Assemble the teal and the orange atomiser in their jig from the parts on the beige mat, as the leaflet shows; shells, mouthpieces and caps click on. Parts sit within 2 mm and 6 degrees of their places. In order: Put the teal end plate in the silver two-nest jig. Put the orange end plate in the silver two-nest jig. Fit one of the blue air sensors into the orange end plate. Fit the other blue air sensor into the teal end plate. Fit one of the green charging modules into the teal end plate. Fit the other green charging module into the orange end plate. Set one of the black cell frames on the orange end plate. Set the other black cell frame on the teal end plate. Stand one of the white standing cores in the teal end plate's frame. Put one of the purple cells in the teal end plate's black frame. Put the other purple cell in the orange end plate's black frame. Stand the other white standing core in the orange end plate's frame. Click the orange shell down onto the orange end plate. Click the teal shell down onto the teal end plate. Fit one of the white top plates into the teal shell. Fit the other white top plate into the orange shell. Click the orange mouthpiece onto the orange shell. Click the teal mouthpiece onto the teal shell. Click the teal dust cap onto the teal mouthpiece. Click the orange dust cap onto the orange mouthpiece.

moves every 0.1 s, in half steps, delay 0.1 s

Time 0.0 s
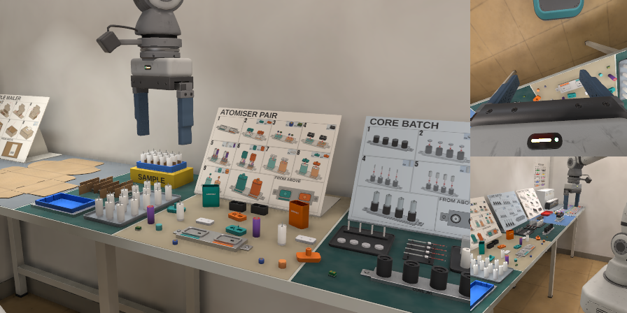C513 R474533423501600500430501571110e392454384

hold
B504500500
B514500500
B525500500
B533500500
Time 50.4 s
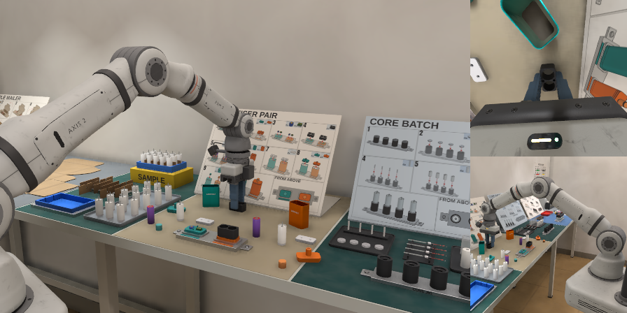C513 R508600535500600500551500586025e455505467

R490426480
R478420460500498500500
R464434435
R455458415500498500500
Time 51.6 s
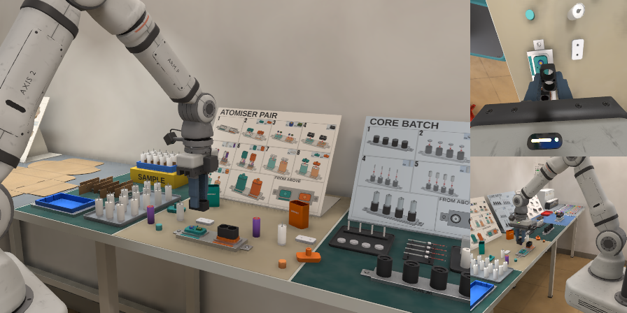C513 R482588488501600500548500588025e436468436

R495532491500500500500
hold
hold
hold
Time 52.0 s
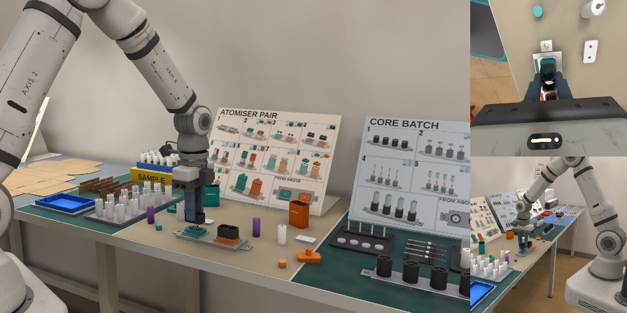C513 R481592487501600500548500588025e437469437

hold
hold
R500510500500498500500
R501522498
R501524498500498500500
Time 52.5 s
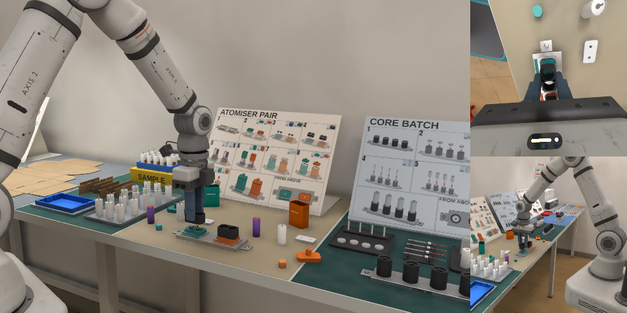C513 R481593487501600500547500588025e438470438

R500518500
hold
hold
hold
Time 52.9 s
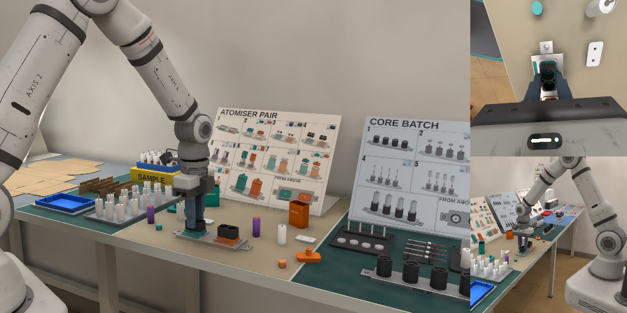C513 R482596487501600500547500589025e439471439

R500500500500500500509
hold
hold
hold
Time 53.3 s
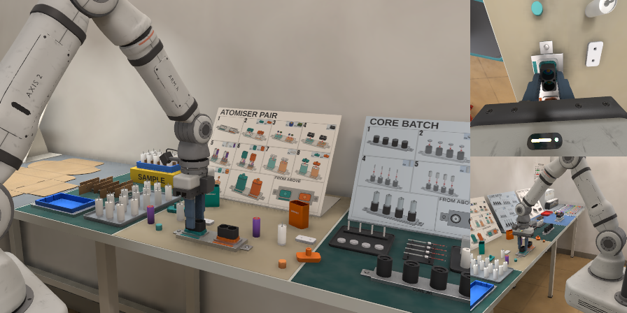C513 R482596487500600500547500589034e439471439

hold
hold
R500482500500502500500
R499452502500506500500
R490440520500526500500
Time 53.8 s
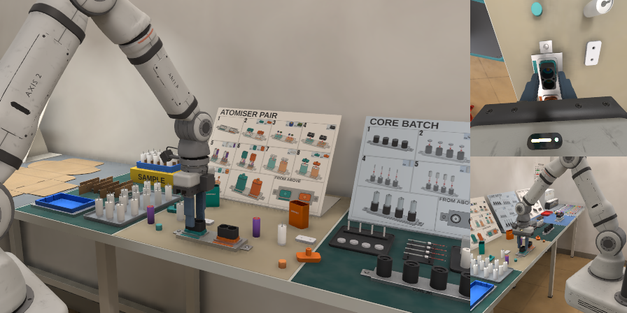C513 R482594487500600500548500588034e439470438

R476450547500554500500
R464466576500572500500
R454478599501574498500
R453488600501566498500
